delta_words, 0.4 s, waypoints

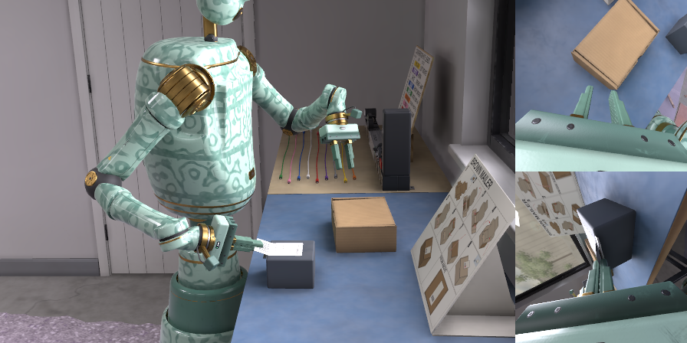R -28 615 1484, 90 30 32, -33 94 3, 0. L 235 542 1903, 10 88 -47, -92 -10 -39, 30. Base. Camera 702, -1 28 96, 100 4 0

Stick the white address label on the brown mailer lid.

R left 8 up 60 tipaway 0 open 1 L right 0 B500500500
